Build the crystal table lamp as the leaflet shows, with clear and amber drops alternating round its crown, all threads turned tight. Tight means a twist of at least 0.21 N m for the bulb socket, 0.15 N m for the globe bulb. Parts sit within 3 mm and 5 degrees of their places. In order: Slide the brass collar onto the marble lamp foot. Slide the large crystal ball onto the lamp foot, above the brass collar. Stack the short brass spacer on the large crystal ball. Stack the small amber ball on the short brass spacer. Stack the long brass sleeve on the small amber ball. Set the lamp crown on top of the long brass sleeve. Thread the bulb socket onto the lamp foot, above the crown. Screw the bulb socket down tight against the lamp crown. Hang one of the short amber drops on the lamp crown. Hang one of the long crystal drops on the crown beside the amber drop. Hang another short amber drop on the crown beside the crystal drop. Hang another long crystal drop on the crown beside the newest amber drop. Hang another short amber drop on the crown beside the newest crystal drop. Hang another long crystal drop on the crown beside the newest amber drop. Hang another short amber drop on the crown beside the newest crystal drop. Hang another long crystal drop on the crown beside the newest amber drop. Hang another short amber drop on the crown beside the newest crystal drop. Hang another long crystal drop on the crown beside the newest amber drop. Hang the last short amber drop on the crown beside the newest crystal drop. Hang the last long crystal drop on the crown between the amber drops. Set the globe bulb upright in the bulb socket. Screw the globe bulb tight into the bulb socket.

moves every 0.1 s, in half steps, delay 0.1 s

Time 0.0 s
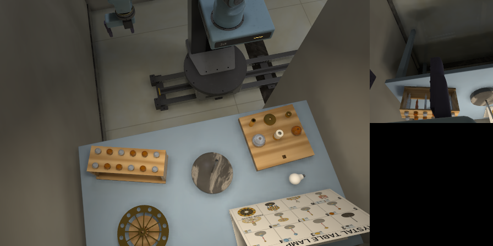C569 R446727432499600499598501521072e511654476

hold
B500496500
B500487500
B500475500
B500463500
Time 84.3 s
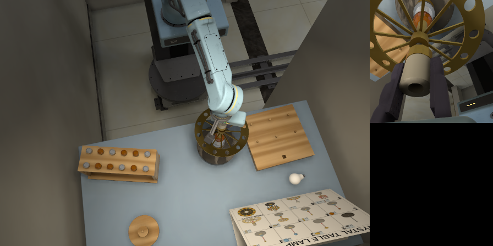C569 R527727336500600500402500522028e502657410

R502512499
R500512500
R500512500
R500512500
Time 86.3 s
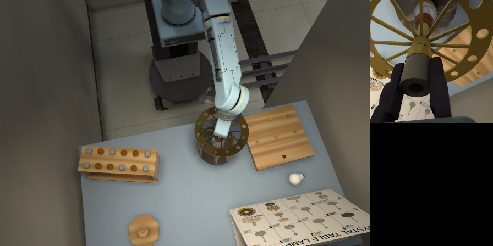C569 R533731338501600499550500586028e518657414

R510502487501616502500e540522497
R507502486501614502500
R505502485501614502500
R503502486501614502500
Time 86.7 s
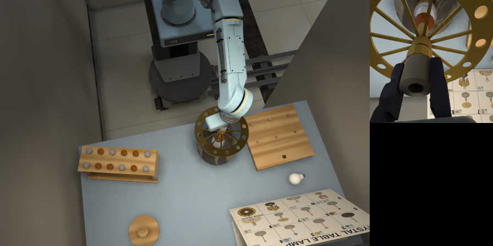C569 R535732335501600499599499517028e526661414

R500502485501614502500
R496502486501614502500
R495502487501614502500
R492502490503616501500
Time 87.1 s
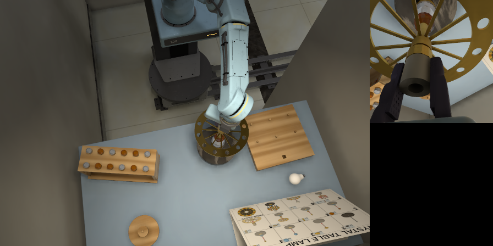C569 R534732333500600499577499436028e531667412

R491502493503616501500e527532493
R490502496501616502500
R488502498501616502500
R490502502501614502500
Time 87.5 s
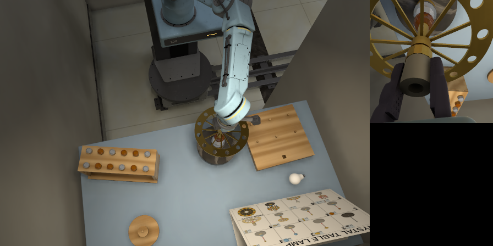C569 R531732331500600499501499400028e536672412

R491502504501616502500
R492500508501616502500
R493500509501614502500e532530504
R496500512500616500500
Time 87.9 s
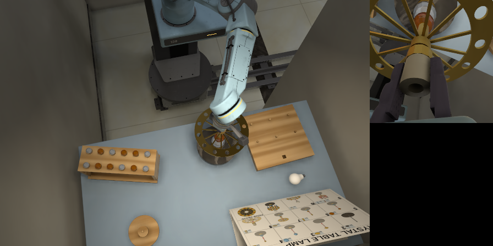C569 R528732333500600500424500435028e542677413

R501500513501612502500
R503500512501606502500
R505500511500590500500
R506500508501572502500
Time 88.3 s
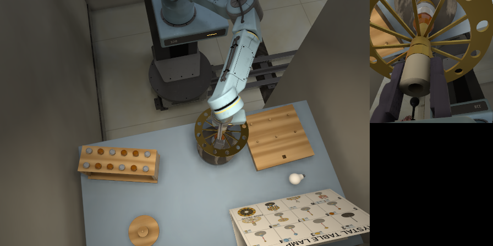C569 R527732335500600500401500510028e548682414

R506500504501548502500
R505500502500524500500
hold
R504500500501502502512
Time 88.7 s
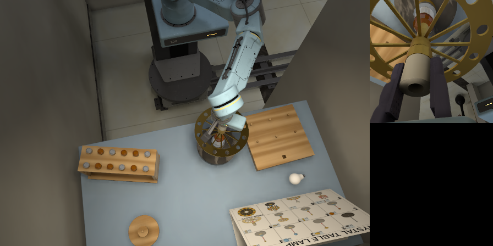C569 R528732337501600500408500539028e550684414

hold
hold
hold
hold
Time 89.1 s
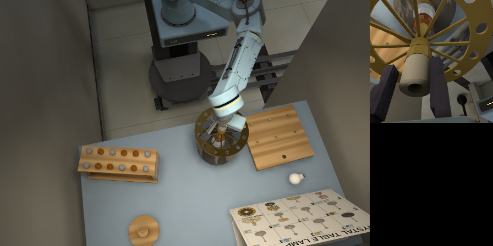C569 R528732337500600501408500540041e550685414

hold
R500498496499474498500
R495496493499446498500
R495496487500420500500e478478494
R498496484500402500500e472478490
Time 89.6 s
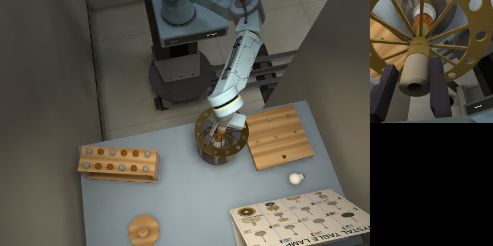C569 R527732336500600500401500513041e547681414

R504500483502394499500
R507500484502390499500
R511500485500386500500
R514498488499388498500
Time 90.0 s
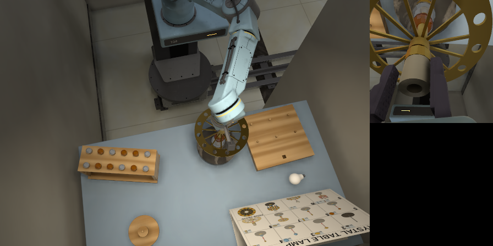C569 R528732332500600500423500436041e540676412

R516498491502386499500
R515500494502386499500
R518500497502388499500
R519500503502388499500e486486502
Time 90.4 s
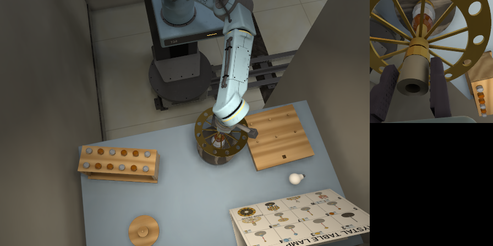C569 R531732330500600500499500400041e534672411

R518500506499386498500e489482505
R515502509502386499500
R512500512502388499500
R509500516500388500500
